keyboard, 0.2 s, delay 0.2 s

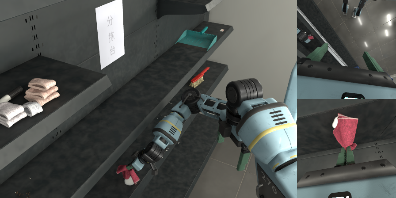R -87 1080 1017, -58 76 28, -44 0 -90, 4. L 248 603 627, 0 100 0, 27 0 -96, 110. Camera 1949, 0 55 83, 100 -1 0

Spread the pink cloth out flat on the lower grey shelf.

R> a9 f23 s15 x1
